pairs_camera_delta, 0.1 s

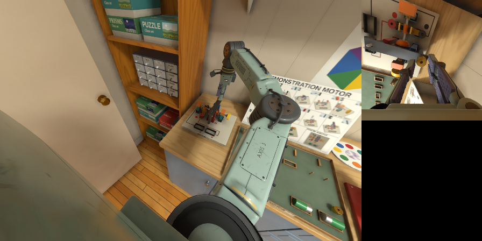R 238 -149 722, 0 69 72, 24 -70 67, 30. Base. Camera 562, 0 -69 -72

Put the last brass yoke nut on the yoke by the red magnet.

position x=+12 y=+3 z=-24 rotation rx=-0.5 ry=-1.7 rz=-1.8 | base forward=+0 left=+0 turn_left=+0.0
